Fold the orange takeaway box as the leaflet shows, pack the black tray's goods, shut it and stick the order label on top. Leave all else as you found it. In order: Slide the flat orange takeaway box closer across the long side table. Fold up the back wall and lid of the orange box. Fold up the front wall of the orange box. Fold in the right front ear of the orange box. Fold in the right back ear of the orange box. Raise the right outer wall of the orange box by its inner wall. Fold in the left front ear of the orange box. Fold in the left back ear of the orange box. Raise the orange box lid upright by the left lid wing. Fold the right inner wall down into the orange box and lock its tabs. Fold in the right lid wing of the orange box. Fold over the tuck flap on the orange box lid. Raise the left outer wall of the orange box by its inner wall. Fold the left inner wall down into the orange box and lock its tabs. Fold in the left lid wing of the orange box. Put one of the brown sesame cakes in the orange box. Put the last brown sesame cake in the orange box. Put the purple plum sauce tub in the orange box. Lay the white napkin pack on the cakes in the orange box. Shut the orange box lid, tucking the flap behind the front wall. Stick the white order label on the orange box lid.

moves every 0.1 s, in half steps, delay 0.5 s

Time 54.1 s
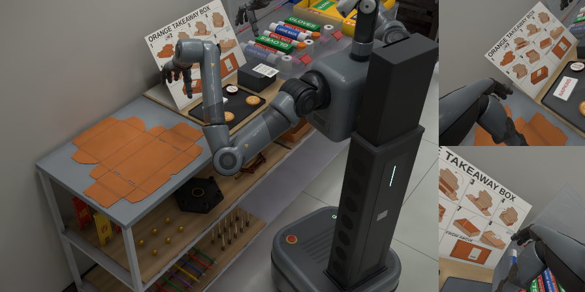C540 R525743722500600500447500585096t517487622i529606624m506607625r482607621e627706714 L465747626500600500553499415096t517513622i529394623m506393625r482393621e503764550

hold
R500496500 L500496500
R500484500e500484500 L500484500e500484500
R500468500e500468500 L500468500e502468499
R502456499e500456500 L502456499e500456500
R502448499e499454498 L502448499e495452503
R500452500e499456498 L500450500e495456503
R500460500e500462500 L500460500e498460501
R500462500e500462500 L500464500e502462499
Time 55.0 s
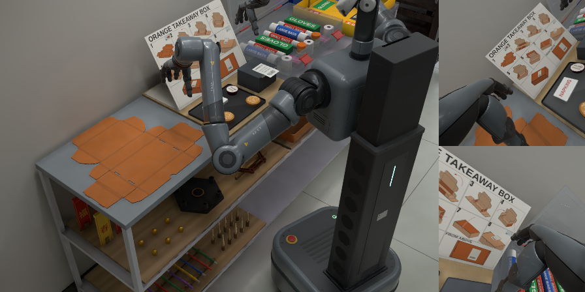C540 R525741722500600500447500585096t517487622i529606624m506607625r482607621e627705714 L465745626500600500553499415096t517513622i529394623m506393625r482393621e503763550

R500460500e500460500 L500460500e500460500
R502462499e500460500 L502460499e500462500
R502464499e500462500 L502462499e500464500
R500464500e500464500 L500464500e502464499
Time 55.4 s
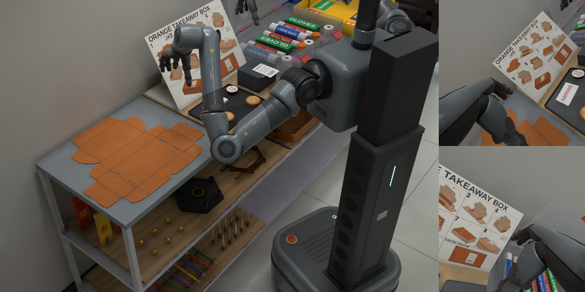C540 R525730722500600500447500585096t517487622i529606624m506607625r482607621e627695713 L465734626500600500553500415096t517513622i529394623m506393625r482393621e502753551

R500464500e501464502 L500466500e502464499
R500472500e501466502 L500474500e507468497
R500486500e501480502 L500486500e505482497
hold
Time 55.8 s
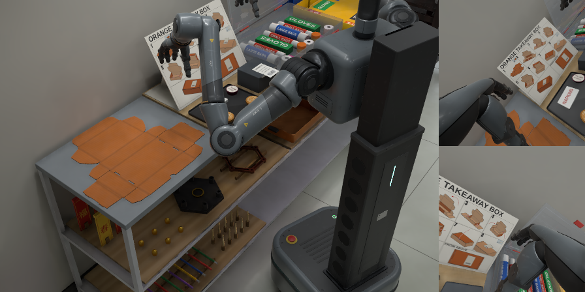C540 R526722722500600500447500585096t517487622i529606624m506607625r482607621e627687713 L465726626500600500553500415096t517513622i529394623m506393625r482393621e502744551

hold
hold
hold
hold
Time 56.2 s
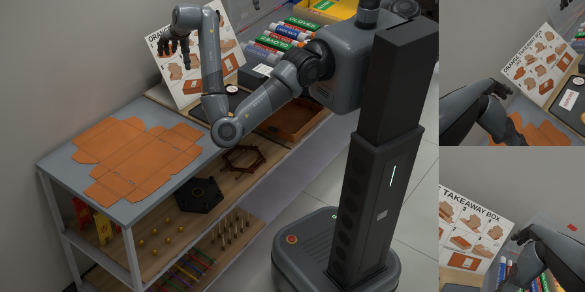C540 R525715722500600500447500585096t517487622i529606623m506607625r482607621e627679713 L465719626500600500553499415096t517513622i529394623m506393625r482393621e503737550

B497500500
B490500500
R502498499 B481500500
B473500500
B465500499
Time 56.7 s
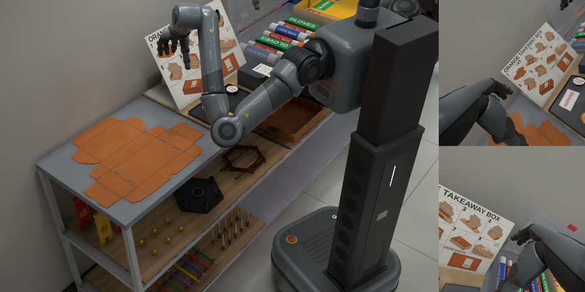C540 R525715722500600500447500585096t517487622i529606623m506607625r482607621e627678714 L465719626500600500553499415096t517513622i529394623m506393625r482393621e503736550

B457500499
B450500499
B445500499
B441500499
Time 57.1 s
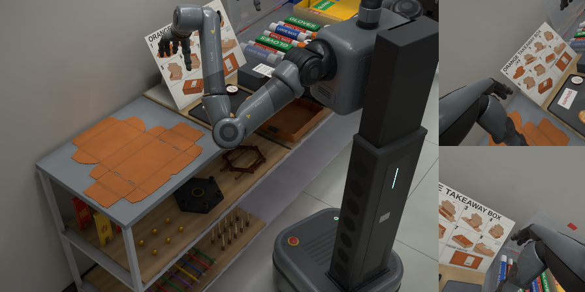C540 R527716719500600500447500585096t517487622i529606623m506607625r482607621e629678710 L467720624501600499553499415096t517513622i529394623m506393625r482393621e505736547

B437500499
B433500499
B431500499
B429500499
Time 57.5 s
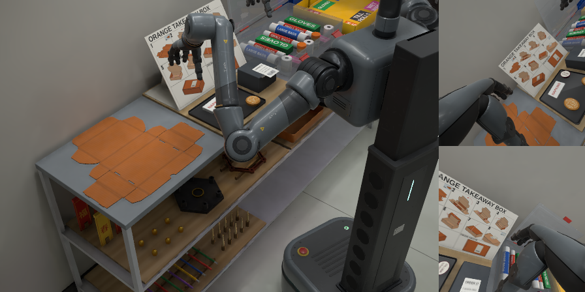C540 R537715703500600500447500585096t517487622i529606623m506607625r482607621e639678695 L477719608500600499553499415096t517513622i529394623m506393625r482393621e514736532

B430500499
B432500498
B434500498
B436500499
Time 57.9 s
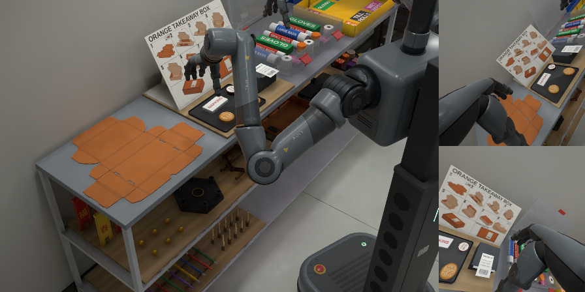C540 R552715680500600500448500585096t517487622i529606623m506607625r482607621e654678671 L491719585500600499553499415096t517513622i529394623m506393625r482393621e529736509

B441500499
B446500499
B452500499
B459500499
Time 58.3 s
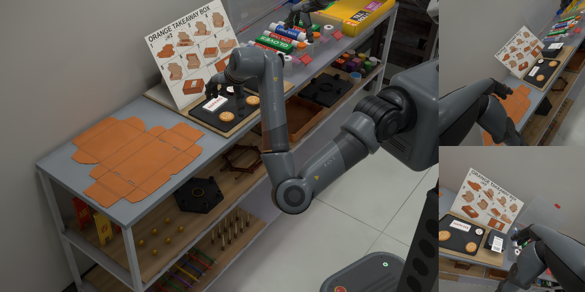C540 R568715654500600500448500585096t517487622i529606623m506607625r482607621e670678645 L507719559500600500552500415096t517513622i529394623m506393625r482393621e544736483

B466500500
B473500500
B482500500
B490500500
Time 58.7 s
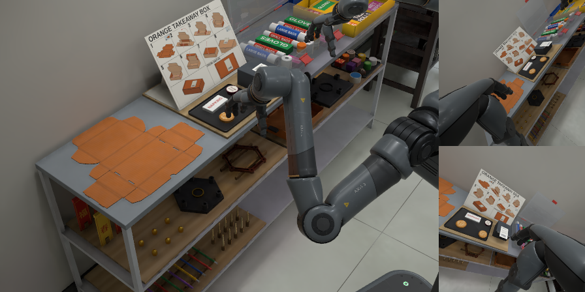C540 R582715631500600500448500586096t517487622i529606623m506607625r482607621e684678623 L521719537500600500552500415096t517513622i529394623m506393625r482393621e558736461

B497500502
B500500508
B501500517
B501500528
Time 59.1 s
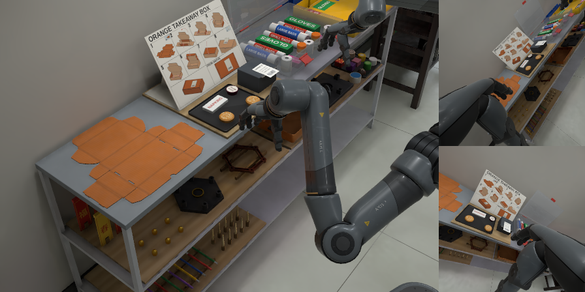C540 R591715618500600500448500586096t517487622i529606623m506607625r482607621e692678609 L529719524500600500552500415096t517513622i529394623m506393625r482393621e566736448

R499498494 B500500537
R498498494 L499500494 B500500544
B500500550
B500500557
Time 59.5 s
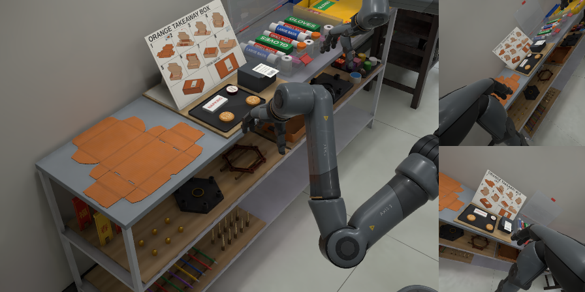C540 R591715616500600500448500585096t517487622i529606623m506607625r482607621e693678607 L530719521500600500552499415096t517513622i529394623m506393625r482393621e567736445

R500500500 B500500563
B500500569
B500500573
R499500496 B500500578
